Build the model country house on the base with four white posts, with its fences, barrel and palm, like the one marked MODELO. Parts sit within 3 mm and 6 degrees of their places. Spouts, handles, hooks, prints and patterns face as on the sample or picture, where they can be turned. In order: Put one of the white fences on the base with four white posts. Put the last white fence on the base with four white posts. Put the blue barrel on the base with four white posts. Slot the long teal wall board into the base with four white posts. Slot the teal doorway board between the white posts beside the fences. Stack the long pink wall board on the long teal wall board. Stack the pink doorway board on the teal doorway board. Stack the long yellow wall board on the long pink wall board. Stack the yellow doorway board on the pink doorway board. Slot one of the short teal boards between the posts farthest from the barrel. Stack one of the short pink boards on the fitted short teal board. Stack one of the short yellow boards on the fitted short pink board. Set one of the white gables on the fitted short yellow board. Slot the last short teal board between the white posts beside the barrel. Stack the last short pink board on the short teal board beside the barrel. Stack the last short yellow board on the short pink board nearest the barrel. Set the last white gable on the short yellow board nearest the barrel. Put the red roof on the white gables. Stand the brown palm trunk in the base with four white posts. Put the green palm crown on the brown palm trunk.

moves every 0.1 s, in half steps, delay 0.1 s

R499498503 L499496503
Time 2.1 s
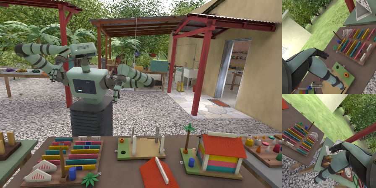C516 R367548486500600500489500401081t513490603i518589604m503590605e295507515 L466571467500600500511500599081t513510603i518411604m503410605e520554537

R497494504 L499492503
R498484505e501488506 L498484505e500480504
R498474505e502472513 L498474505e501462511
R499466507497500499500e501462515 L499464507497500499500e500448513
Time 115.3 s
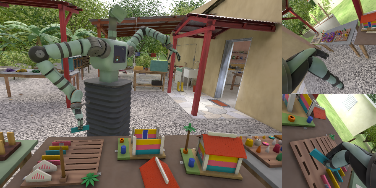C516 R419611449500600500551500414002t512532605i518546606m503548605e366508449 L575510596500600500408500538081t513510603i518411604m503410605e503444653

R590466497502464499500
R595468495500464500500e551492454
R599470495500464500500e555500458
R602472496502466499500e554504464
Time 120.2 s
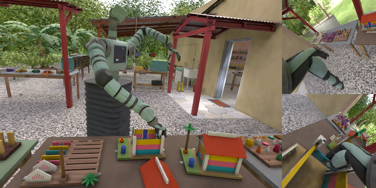C516 R534625445501600503600499504002t512532605i518546606m503548605e454536441 L576510596500600500408500538081t513510603i518411604m503410605e502444654

R498542501t502510496i499492497m500498499e527520529
R497518499t501503499i500497499m500499500
Rt500499500i500501500m500501500
R498496501t500499500i500501500m500501500
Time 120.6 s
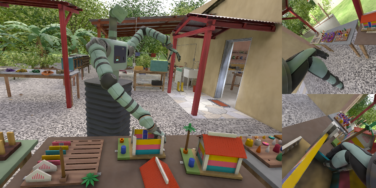C516 R534631445501600502600499504004t512531605i518547606m503549605e457538445 L576510596500600500408500538081t513510603i518411604m503410605e502444654

Rt500498500i500502500m500502500
Rt500498500i500502500m500503500
Rt500494500i500507500m500506500
Rt500494499i500507499m500506500
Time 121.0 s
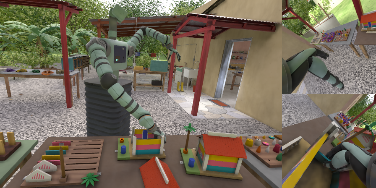C516 R534631445501600502600499504008t512529605i518549606m503551605e457538445 L576510596500600500408500538081t513510603i518411604m503410605e502444654

Ri500505499m500503500
Rm500500501
R498494501m500499500
hold
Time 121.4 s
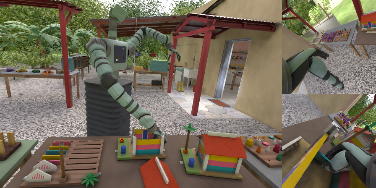C516 R535631445501600502600499504018t512524604i518555605m503555605e457538445 L576510596500600500408500538081t513510603i518411604m503410605e502444654

hold
hold
R496472502500502500500
R495446503500506500500
R482426504501516502500i500499500
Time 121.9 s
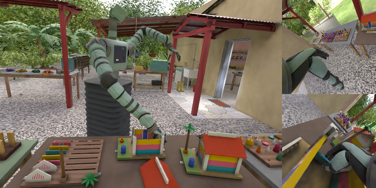C516 R535627445501600502600499503018t512524604i518555605m503554605e455535441 L576510596500600500408500538081t513510603i518411604m503410605e502444654

R468414502501528502500
R445420497499534498500
R425436496499534498500
R410454496500532500500
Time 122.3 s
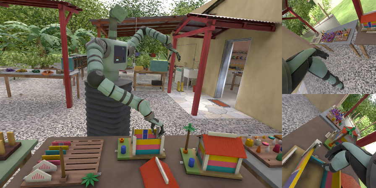C516 R526611445501600502598499482018t512524604i518554605m503554605e435534434 L576510596500600500408500538081t513510603i518411604m503410605e502444654

R400470499501528502500
R395484499501524502500
R394492499501522502500
R394496499501520502500
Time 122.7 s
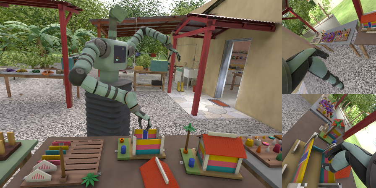C516 R504605444501600501593499462018t512524604i518554605m503554605e414531432 L576510596500600500408500538081t513510603i518411604m503410605e502444653

R394498499501520502500
R394498499501520502500
R393500498501520502500
R393500498500522500500
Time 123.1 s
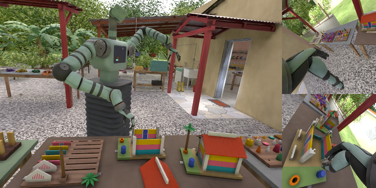C516 R481604443501600501586500448018t512524604i518554605m503554605e396525434 L576510596500600500408500538081t513510603i518411604m503410605e503444653

R394500499498522501500e431462517
R394502499499524503500
R395504499501524502500
R397504498500526500500
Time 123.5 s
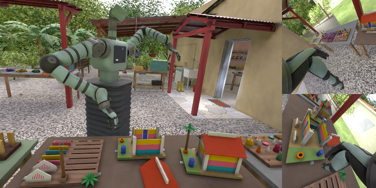C516 R458604443501600501575500434018t512524604i518554605m503554605e381516439 L576510596500600500408500538081t513510603i518411604m503410605e503444653

R395506499498528501500e444468531
R396508500499528503500e449472533
R398512500499530503500e448480540
R402516498498532501500e450486544
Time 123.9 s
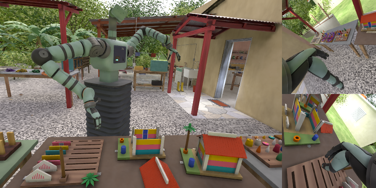C516 R438606442501600501562500422018t512524604i518554605m503554605e371511445 L575510596500600500408500538081t513510603i518411604m503410605e503444653

R403518497498534501500
R408522497499532503500
R413526499501530502500
R413530499500524500500e470502541
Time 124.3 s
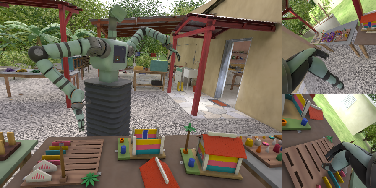C516 R416610441501600500541500409018t512524604i518554605m503554605e361509455 L575510596500600500408500538081t513510603i518411604m503410605e503444653

R411536498498520501500e475508541
R411542498499524503500e476518547
R418544499501526502500e481524544
R442542499500520500500e494532529
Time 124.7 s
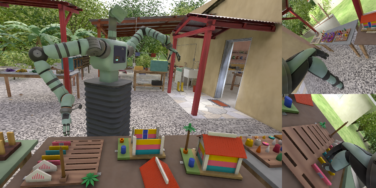C516 R394620441500600500521500402018t512524604i518554605m503554605e354512467 L575510596500600500408500538081t513510603i518411604m503410605e503444653

R469536499498514501500
R488520499
R498506501
hold
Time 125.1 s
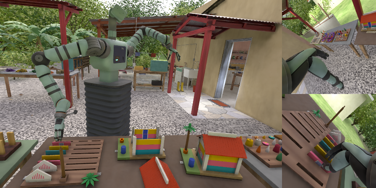C516 R388627441500600500512500401018t512524604i518554605m503554605e354517470 L575510596500600500408500538081t513510603i518411604m503410605e503444653

hold
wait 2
R501498497
R503498496
hold
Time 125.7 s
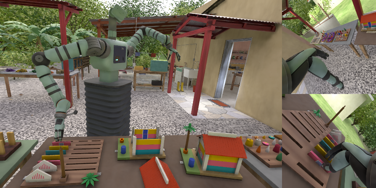C516 R388627441500600500512500401018t512524604i518554605m503554605e354517470 L575510596500600500408500538081t513510603i518411604m503410605e503444653

hold
hold
R500514500
R502528499t501502500i500497500m500498500
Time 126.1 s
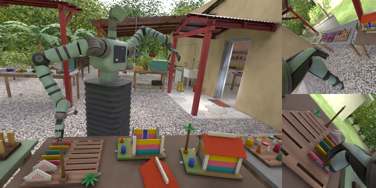C516 R388629441500600500512500401018t512524604i518554605m503554605e354519470 L575510596500600500408500538081t513510603i518411604m503410605e503444653

R503532501t501504500i500495500m500495500
R501528502
R501516502t500503500i500495500m500495500
R500506500t500503500i500495500m500495500
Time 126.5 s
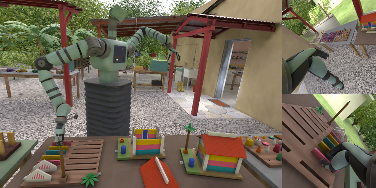C516 R388635441500600500512500401009t513528604i518549605m503549605e356524472 L575510596500600500408500538081t513510603i518411604m503410605e503444653

Ri500495500m500495500
Rt500503501i500494500m500495500
Rt500499500i500499499m500499500
Rt500504499i499497498m500499499
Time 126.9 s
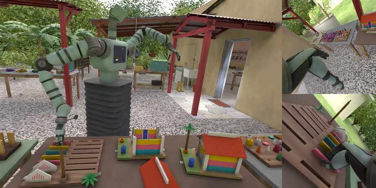C516 R388635441500600500512500401004t513529605i518545606m503545606e356525472 L575510596500600500408500538081t513510603i518411604m503410605e503444653

R500496500t501509496i499495497m500499498
R502490499t501511496i499494497m500498498
R502474499e495478489
R503458501500496500500i499493498m500497499e491460482
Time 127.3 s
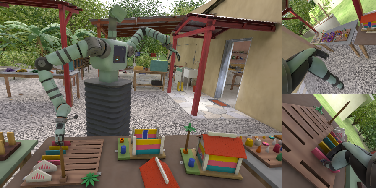C516 R388634440500600500512500401002t513530604i518545605m503546605e356524472 L575510596500600500408500538081t513510603i518411604m503410605e503444653

R516456501500486500500
R536458501500476500500
R561454502502472499500i500492497
R580448502502472499500
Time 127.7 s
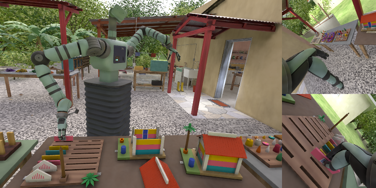C516 R396623441500600500528500404002t513531604i517545606m503546605e356514465 L575510596500600500408500538081t513510603i518411604m503410605e503444653

R589448502500476500500e524474449
R589450502500478500500
R585456502500474500500
R580462502500468500500
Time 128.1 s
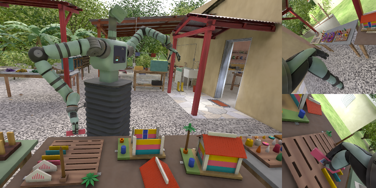C516 R415613441499600500545500411002t513530604i518545605m503546605e361509454 L575510596500600500408500538081t513510603i518411604m503410605e503444653

R580466502502464499500e542484449
R587466501502464499500e549484446
R594468502500464500500e554494450
R599470504500464500500e555496452
